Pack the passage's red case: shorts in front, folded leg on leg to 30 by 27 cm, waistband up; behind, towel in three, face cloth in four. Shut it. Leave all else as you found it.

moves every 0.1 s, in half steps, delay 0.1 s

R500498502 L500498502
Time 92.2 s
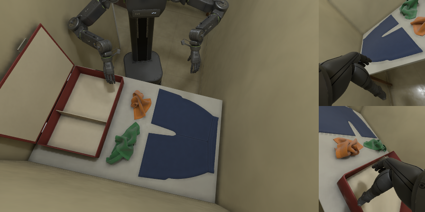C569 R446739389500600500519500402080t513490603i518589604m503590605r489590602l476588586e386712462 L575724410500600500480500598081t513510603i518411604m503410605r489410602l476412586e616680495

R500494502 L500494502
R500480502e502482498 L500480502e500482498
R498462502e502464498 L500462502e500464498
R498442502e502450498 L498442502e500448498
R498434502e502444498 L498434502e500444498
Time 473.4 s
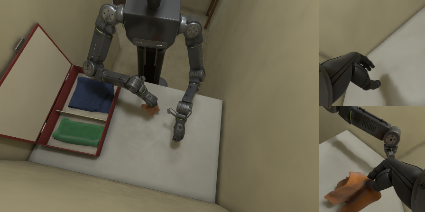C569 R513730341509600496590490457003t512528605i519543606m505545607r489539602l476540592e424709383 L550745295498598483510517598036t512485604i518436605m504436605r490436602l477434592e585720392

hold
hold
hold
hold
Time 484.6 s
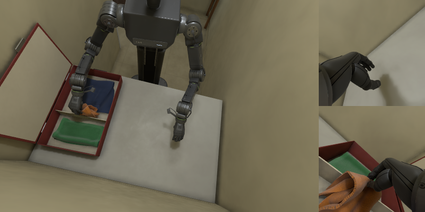C569 R404743324495596474482473405001t508530604i518542605m506546607r489539603l476540592e413720431 L549745295498598483510517598036t512485604i518436605m504436605r490436602l477434592e585720392

R494512467
R494510471502500502500
R495508474
R497504482
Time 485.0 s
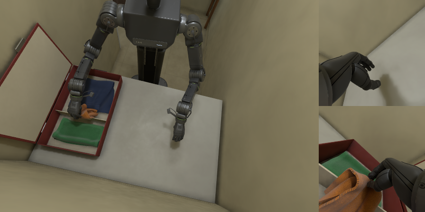C569 R403745318495597476482475405001t508530604i518542605m506546607r489539603l476540592e413720425 L549745295499598483510517598036t512485604i518436605m504436605r490436602l477434592e585720392

hold
hold
hold
hold
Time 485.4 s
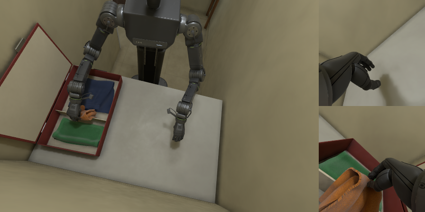C569 R403746316495597476482476405001t508530604i518542605m506546607r489539603l476540592e413720422 L549745295498598483510517598036t512485604i518436605m504436605r490436602l477434592e585720392

hold
hold
hold
hold
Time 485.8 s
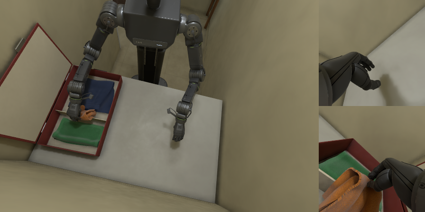C569 R403746316495597476482476405001t508530604i518542605m506546607r489539603l476540592e413720422 L549745295498598483510517598036t512485604i518436605m504436605r490436602l477434592e585720392

hold
hold
hold
hold
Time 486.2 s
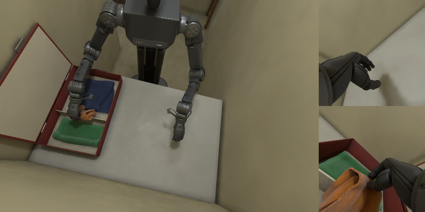C569 R403746316495597476482475405001t508530604i518542605m506546607r489539603l476540592e413720422 L549745295498598483510517598036t512485604i518436605m504436605r490436602l477434592e585720392

hold
hold
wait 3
R500500500
R499502494502500500500
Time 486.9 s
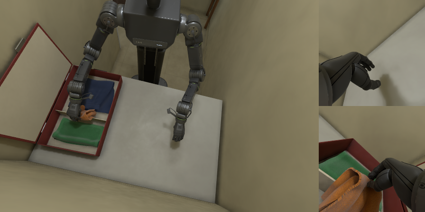C569 R403746316495597476482476405001t508530604i518542605m506546607r489539603l476540592e413720422 L549745295498598483510517598036t512485604i518436605m504436605r490436602l477434592e585720392

R497504484
R496506476504502497500
R494508471506502497500
R494510469
